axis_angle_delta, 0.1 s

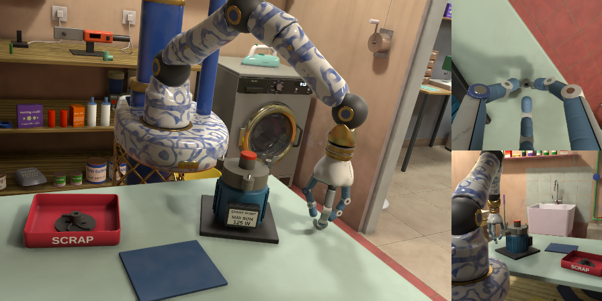R 540 281 35, 1 -1 -100, 87 49 0, 28, tips 0 -22 146, 19 11 147, -19 11 147. Base. Camera 1257 -263 486, -87 34 -35, 31 94 14

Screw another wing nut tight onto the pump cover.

position: 0.0 0.0 -1.5; rotation: 0.40 -0.91 0.12 0.1; gripper: 2.7; index: 0.0 0.0 0.0; middle: 0.0 -0.1 -0.1
base: 0.0 0.0 0.0
